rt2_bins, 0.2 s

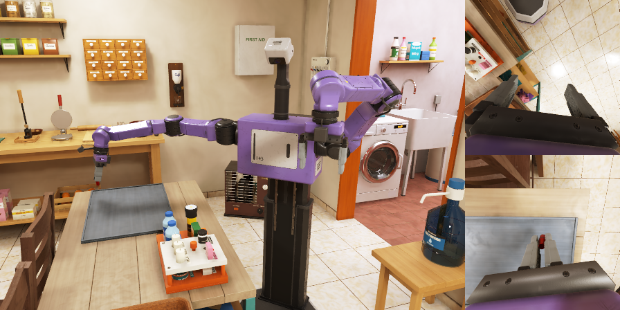R 308 -819 949, 17 -12 -98, -59 -81 0, 14. L 519 273 1231, 0 0 -100, 0 100 0, 94. Base. Camera 1445 456 1534, -86 -42 -29, -44 90 0

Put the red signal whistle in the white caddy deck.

0 139 159 149 129 128 141 224 128 128 128 128 128 128 0 128 128 128
